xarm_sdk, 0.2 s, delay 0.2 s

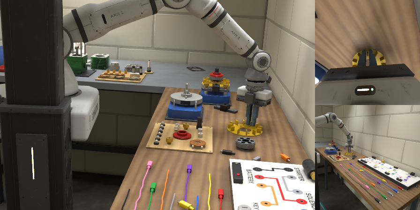R 194 -662 12, 0 0 -100, -60 -80 0, 8. Base. Camera -1195 -299 473, 96 -2 -28, -1 -100 4
arm.set_servo_cartesian([194.2, -662.2, 12.5, -179.8, -0.1, -36.7])
arm.set_gripper_position(64)
base.move(0.0, 0.0, 0.0)

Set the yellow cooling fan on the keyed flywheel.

arm.set_servo_cartesian([196.0, -660.5, 19.8, -179.8, -0.1, -37.0])
arm.set_gripper_position(1)
base.move(-0.2, 0.0, 0.0)
